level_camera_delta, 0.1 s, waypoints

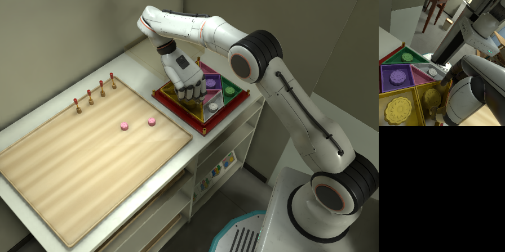R 42 969 840, 3 100 4, 74 0 -67, 40, tips 21 24 176, 21 109 178, 9 62 105, -14 57 94, -30 55 84. Base. Camera 1044, 4 81 58, 100 -4 0

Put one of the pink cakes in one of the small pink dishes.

R490485495500491500494t500505500i500497500m500500500r500500500l500500500 B500500500
